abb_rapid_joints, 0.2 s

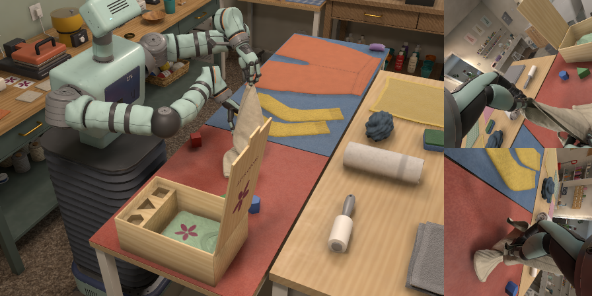R joints 97 4 -70 82 87 -125 82, 470 127 100, 23 -55 -80, 77 61 -20, 0, tips 13 32 105, 19 40 105, 3 38 105. L joints 84 59 -32 112 105 -107 74, 520 129 302, 15 -7 -99, -89 42 -17, 0, tips 13 -32 105, 18 -44 106, 3 -41 104. Torso joints 218. Base. Camera 1076 -1083 1004, -39 71 -58, 89 46 -3
T_ROB_R: MoveAbsJ [97.1,4.4,-70.5,82.4,87.4,-125.0,82.2], vmax, fine, tool0;
T_ROB_R: g_MoveTo 0.0;
T_ROB_R: Set_thumb [13.0,32.4,105.2];
T_ROB_R: Set_index [18.6,40.4,105.0];
T_ROB_R: Set_middle [3.3,37.8,105.2];
T_ROB_L: MoveAbsJ [83.8,58.7,-31.8,112.0,105.0,-107.0,74.3], vmax, fine, tool0;
T_ROB_L: g_MoveTo 0.0;
T_ROB_L: Set_thumb [12.6,-32.5,105.5];
T_ROB_L: Set_index [18.2,-43.9,106.0];
T_ROB_L: Set_middle [3.1,-40.7,104.4];
Set_torso [218.1];
Set_base [0.0,0.0,0.0];

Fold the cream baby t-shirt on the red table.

T_ROB_R: MoveAbsJ [96.7,5.4,-70.1,84.2,87.2,-124.7,82.5], vmax, fine, tool0;
T_ROB_R: g_MoveTo 0.4;
T_ROB_R: Set_thumb [17.6,69.9,82.7];
T_ROB_R: Set_index [13.4,16.3,89.9];
T_ROB_R: Set_middle [5.3,25.9,97.9];
T_ROB_L: MoveAbsJ [83.8,58.5,-31.8,111.5,104.8,-107.0,73.8], vmax, fine, tool0;
T_ROB_L: Set_thumb [17.6,-71.0,82.8];
T_ROB_L: Set_index [14.8,-18.1,91.1];
T_ROB_L: Set_middle [4.6,-29.8,97.7];
